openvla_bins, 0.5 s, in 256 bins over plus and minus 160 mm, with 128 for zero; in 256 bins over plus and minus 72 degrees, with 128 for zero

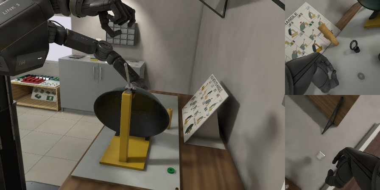R -42 -162 541, 57 80 18, 81 -50 -31, 10, tips 14 23 90, 14 56 92, 5 36 62, -9 34 55, -18 33 50. L 56 129 1212, -4 95 31, -92 -16 37, 1, tips 15 -28 90, 15 -48 92, 6 -36 57, -8 -35 50, -18 -34 45. Base. Camera 538, 8 -94 -33

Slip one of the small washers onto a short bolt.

128 128 128 128 128 128 32 128 128 128 128 128 128 128 128 128 128 128 128 128 128 128 118 76 53 128 132 129 1 128 126 128 129 130 128 128 128 128 128 128 128 128 128 128 128 128 128
